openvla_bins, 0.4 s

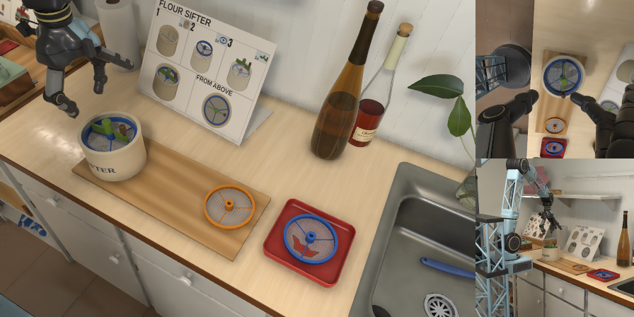R -330 -134 767, -4 64 77, 40 -69 60, 59, tips 0 -43 176, 30 124 157, 0 40 178, -30 124 157. Camera 770, 4 -65 -76

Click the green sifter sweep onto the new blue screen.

126 126 120 126 128 128 100 128 128 128 128 128 128 128 128 128 128 128 128
